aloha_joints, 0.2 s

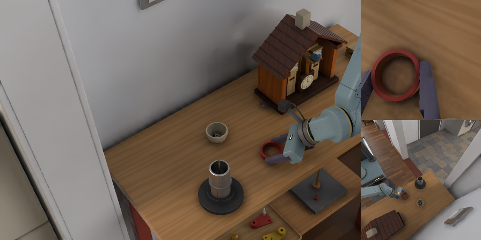R joints 10 60 45 129 28 -57 146, 527 254 14, 63 47 -62, 59 -80 0, 58. Torso joints 474. Camera -135 897 1080, 60 -34 -72, -56 -82 -9
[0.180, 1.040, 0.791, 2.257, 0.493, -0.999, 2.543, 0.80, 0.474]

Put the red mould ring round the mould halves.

[0.180, 1.039, 0.792, 2.257, 0.493, -0.999, 2.543, 0.66, 0.474]
